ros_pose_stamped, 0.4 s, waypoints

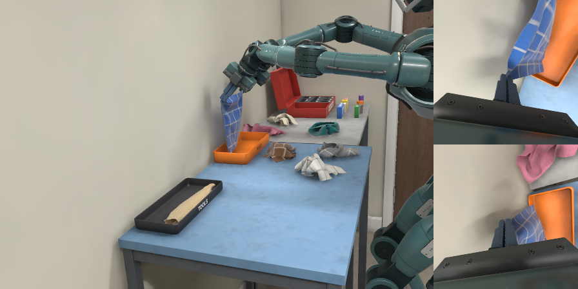R 715 -196 237, 65 -18 -74, -76 -1 -66, 2. L 710 17 244, 67 1 -74, -74 0 -67, 2. Base. Camera 125 1398 499, 40 -87 -28, -92 -40 -7
right_pose: {position: {x: 0.7149, y: -0.1959, z: 0.2370}, orientation: {x: -0.640, y: 0.679, z: -0.307, w: 0.185}}
right_gripper: {position: 0.0018}
left_pose: {position: {x: 0.7101, y: 0.0175, z: 0.2436}, orientation: {x: -0.660, y: 0.660, z: -0.251, w: 0.257}}
left_gripper: {position: 0.0018}
base: {forward: 0.0000, left: 0.0000, turn_left: 0.000}

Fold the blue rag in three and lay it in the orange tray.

right_pose: {position: {x: 0.7113, y: -0.1973, z: 0.2286}, orientation: {x: -0.636, y: 0.678, z: -0.312, w: 0.196}}
right_gripper: {position: 0.0000}
left_pose: {position: {x: 0.7317, y: 0.0167, z: 0.2345}, orientation: {x: -0.657, y: 0.658, z: -0.256, w: 0.264}}
left_gripper: {position: 0.0000}
base: {forward: 0.0000, left: 0.0002, turn_left: 0.000}
